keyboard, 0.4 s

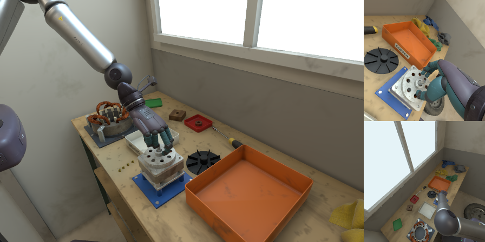R -92 387 499, 0 100 -2, 77 -1 -63, 46, tips 15 16 124, 24 77 125, 7 77 125, -10 40 66, -22 39 59. Base. Camera 1360, -3 51 86, 100 5 0

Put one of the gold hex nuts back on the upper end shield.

> r1
